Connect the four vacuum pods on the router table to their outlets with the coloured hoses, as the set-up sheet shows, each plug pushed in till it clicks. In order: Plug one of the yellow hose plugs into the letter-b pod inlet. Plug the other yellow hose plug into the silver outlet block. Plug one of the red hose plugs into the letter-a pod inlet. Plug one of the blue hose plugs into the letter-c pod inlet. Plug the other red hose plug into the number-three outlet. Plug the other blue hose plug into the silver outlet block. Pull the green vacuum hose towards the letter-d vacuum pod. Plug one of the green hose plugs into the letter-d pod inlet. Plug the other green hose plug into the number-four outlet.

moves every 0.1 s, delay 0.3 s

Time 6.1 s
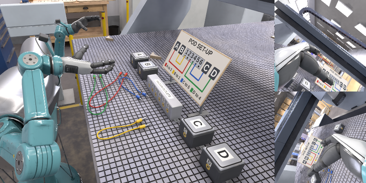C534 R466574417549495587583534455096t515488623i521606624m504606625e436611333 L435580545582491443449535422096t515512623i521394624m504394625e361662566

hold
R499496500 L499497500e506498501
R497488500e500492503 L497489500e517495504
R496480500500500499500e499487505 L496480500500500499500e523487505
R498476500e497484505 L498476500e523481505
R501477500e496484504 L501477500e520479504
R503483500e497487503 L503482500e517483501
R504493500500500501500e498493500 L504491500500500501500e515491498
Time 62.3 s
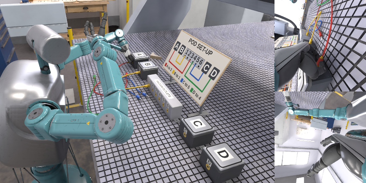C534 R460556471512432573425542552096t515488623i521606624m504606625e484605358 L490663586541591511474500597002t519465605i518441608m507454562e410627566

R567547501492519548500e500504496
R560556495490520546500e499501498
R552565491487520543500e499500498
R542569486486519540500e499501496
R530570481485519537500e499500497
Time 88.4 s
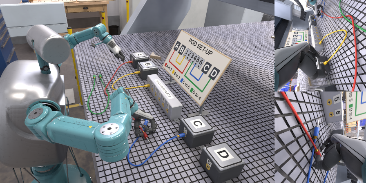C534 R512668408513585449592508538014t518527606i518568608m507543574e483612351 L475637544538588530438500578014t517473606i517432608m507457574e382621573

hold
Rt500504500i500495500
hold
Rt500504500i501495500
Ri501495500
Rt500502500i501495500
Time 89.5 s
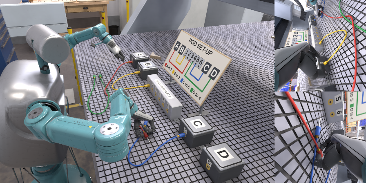C534 R512669408514585449592508538005t518532607i518559609m507543574e483612351 L474637544537588530438500578014t517473606i517432608m507457574e382620573

R500480500t501516492i503484491m500500497
R500474500t500512494i502488494m500500497
R500475500t500510495i502490495m500500497
R500480500m500500497
R500489500m500500497
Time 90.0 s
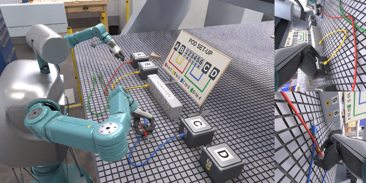C534 R512664408514585449592508538003t519533607i518559608m507543570e482611350 L474637544537588530438500578014t517473606i517432608m507457574e382620573

hold
Rm500500497
R500500500
hold
R500499505500497500500m500501499
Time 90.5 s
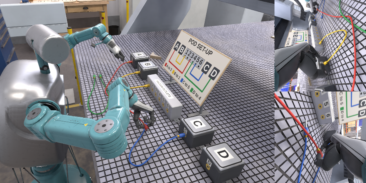C534 R512656408514585449592508538003t518533607i518558608m507543566e481607350 L474637544537588530438500578014t517473606i517432608m507457574e382620573

R500496513500491500500
R499495523501485499500
R498494532502480499500e503493509
R497495536502477499500
R496496537501476500500t500510494i502488493m500501500
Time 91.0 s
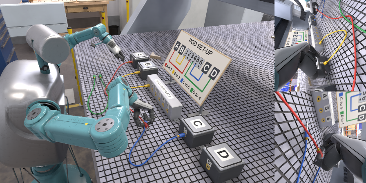C534 R512655412518585450589508545003t518533606i518559608m507544563e481607351 L475637544537588530438500578014t517473606i517432608m507457574e382620573

R496498537501476500500t500510495i502489494
R496499537502476500500t500511494i502487493
R496500537502476500500t501514492i503486491
R496501537502476500500t501516491i504484490
R496502538502477500500t501518489i504482488e505503512
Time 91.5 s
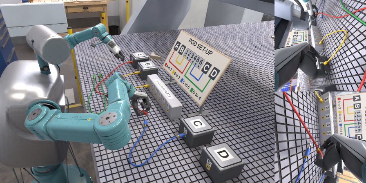C534 R511653431537586464563506577004t518533607i518559608m507545563e483606356 L474637544538588530438500578014t517473606i517432608m507457574e382621573

R497503537502477500500t502520488i505480486e505504512
R497504537502476500500t502521487e505505513
R499505537502476501500e505506513
R501505537502476501500
R501507536502476501500
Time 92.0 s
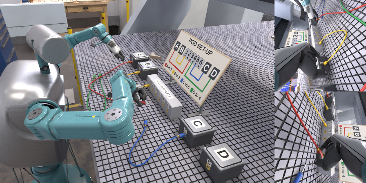C534 R510654451548586484525504597004t518533607i518558608m507545563e486607363 L474637544537588530438500578014t517473606i517432608m507457574e382621573

R505511534502476501500
R510513532501476501500
R512513526501479500500
R511510517502485500500
R508507507501491500500
